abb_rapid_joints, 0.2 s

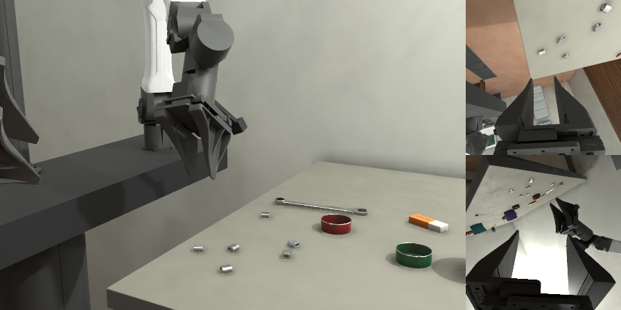R joints -18 -39 152 35 24 -26, 253 -208 169, 49 80 -34, -66 59 46, 75. L joints 39 7 120 19 72 -44, 355 32 105, 23 -58 -78, 97 10 21, 33. Camera 797 -644 327, -48 84 -23, 87 50 -1
T_ROB_R: MoveAbsJ [-18.3,-38.8,151.6,35.3,23.6,-26.3], vmax, fine, tool0;
T_ROB_R: g_MoveTo 75.0;
T_ROB_L: MoveAbsJ [39.0,6.9,119.6,18.8,72.3,-43.5], vmax, fine, tool0;
T_ROB_L: g_MoveTo 33.0;

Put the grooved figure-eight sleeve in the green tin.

T_ROB_L: MoveAbsJ [38.2,11.6,118.9,13.0,70.3,-35.9], vmax, fine, tool0;
